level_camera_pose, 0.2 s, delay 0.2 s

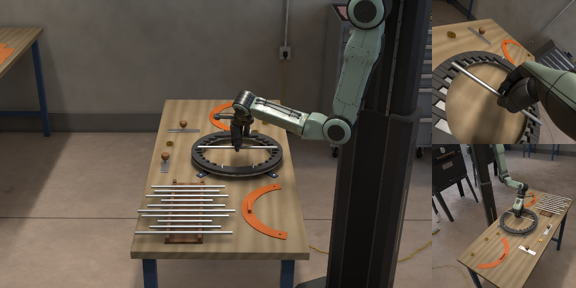R 77 1070 2094, 0 100 0, 1 0 100, 6, tips 20 44 148, 30 69 150, 8 69 150, -13 52 67. Base. Camera 1140, 0 45 89, 100 0 0
R519768773500600500501500600006t500500500i500500500m500500500r500500500 B500500500

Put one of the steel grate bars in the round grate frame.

R519769773500600500501500600000t503523491i498486495m499489494
